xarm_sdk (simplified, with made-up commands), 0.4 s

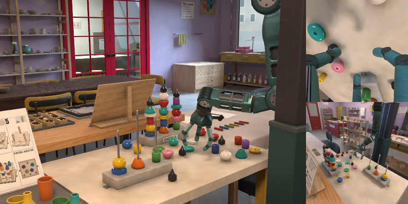R 349 113 87, 22 10 -97, -78 61 -11, 76, tips 0 -46 152, 40 23 152, -40 23 152. Base. Camera -886 930 549, 88 -44 -19, -45 -89 -1
arm.set_servo_cartesian([349.3, 112.9, 87.3, -173.3, 12.0, -126.5])
arm.set_gripper_position(435)
arm.move_thumb(0.0, -46.2, 152.1)
arm.move_index(40.0, 23.1, 152.1)
arm.move_middle(-39.8, 23.0, 152.2)
base.move(0.0, 0.0, 0.0)

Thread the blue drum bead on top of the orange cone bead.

arm.set_servo_cartesian([382.3, 16.5, 80.1, -172.8, 11.8, -128.2])
arm.set_gripper_position(438)
arm.move_thumb(0.0, -46.6, 152.1)
arm.move_index(39.8, 23.2, 151.9)
arm.move_middle(-40.4, 23.8, 152.3)
